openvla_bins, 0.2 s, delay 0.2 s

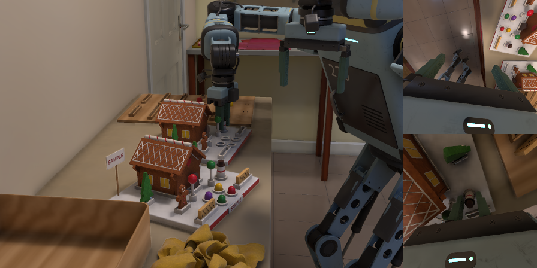R 66 -32 1446, 1 94 34, 50 -30 81, 29. L 227 -105 979, 1 94 34, -85 -17 50, 110. Base. Camera 501, -1 -94 -34

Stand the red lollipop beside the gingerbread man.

127 110 126 128 130 129 67 128 128 128 128 128 128 255 128 128 128
